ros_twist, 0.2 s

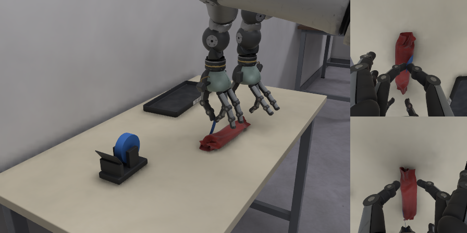R 576 -97 71, 0 -1 -100, -99 -13 0, 36, tips 0 -28 145, 23 102 129, 0 26 146, -23 101 131. L 579 65 89, 0 0 -100, 99 11 0, 0, tips 0 5 146, 23 -77 145, 0 -10 149, -23 -78 145. Base. Camera -31 864 510, 64 -66 -39, -72 -69 -2

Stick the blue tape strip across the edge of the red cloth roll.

right_twist: {linear: {x: 0.000, y: 0.000, z: 0.000}, angular: {x: 0.00, y: 0.00, z: 0.00}}
right_gripper: {position: 0.036}
right_thumb: {thumb_x: 0.000, thumb_y: 0.000, thumb_z: 0.000}
right_index: {index_x: 0.000, index_y: 0.000, index_z: 0.000}
right_middle: {middle_x: 0.000, middle_y: 0.000, middle_z: 0.000}
right_ring: {ring_x: 0.000, ring_y: 0.000, ring_z: 0.000}
left_twist: {linear: {x: -0.046, y: -0.001, z: -0.020}, angular: {x: 0.00, y: 0.00, z: 0.00}}
left_gripper: {position: 0.000}
left_thumb: {thumb_x: 0.000, thumb_y: 0.000, thumb_z: 0.000}
left_index: {index_x: 0.000, index_y: 0.000, index_z: 0.000}
left_middle: {middle_x: 0.000, middle_y: 0.000, middle_z: 0.000}
left_ring: {ring_x: 0.000, ring_y: 0.000, ring_z: 0.000}
cmd_vel: {linear: {x: 0.000, y: 0.000}, angular: {z: 0.00}}
